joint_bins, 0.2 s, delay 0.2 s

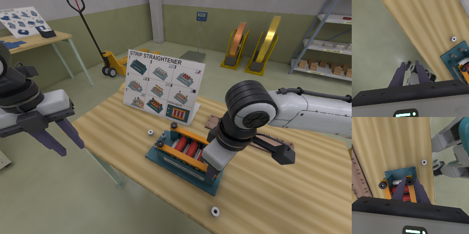R joints 82 32 -80 126 86 -98 45, 329 -91 118, 1 0 -100, -74 67 -1, 30. L joints 109 79 -96 129 100 -98 -93, 331 328 177, 0 0 -100, 61 -80 0, 35. Torso joints 346. Base. Camera 151 7 517, 69 7 -72, 10 -100 0

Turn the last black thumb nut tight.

128 125 128 118 127 128 121 59 128 128 128 128 128 128 128 70 128 128 128 128
